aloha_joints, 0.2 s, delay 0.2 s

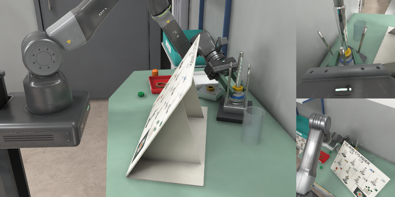R joints -20 60 85 -76 62 -40, 682 10 88, 39 -77 -50, -89 -45 0, 39. Torso joints 502. Base. Camera 373 -956 531, 1 90 -44, 100 -2 -2
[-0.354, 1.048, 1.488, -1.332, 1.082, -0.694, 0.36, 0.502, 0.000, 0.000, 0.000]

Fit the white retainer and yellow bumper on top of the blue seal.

[-0.356, 1.055, 1.488, -1.337, 1.082, -0.685, 0.01, 0.502, 0.000, 0.000, 0.000]
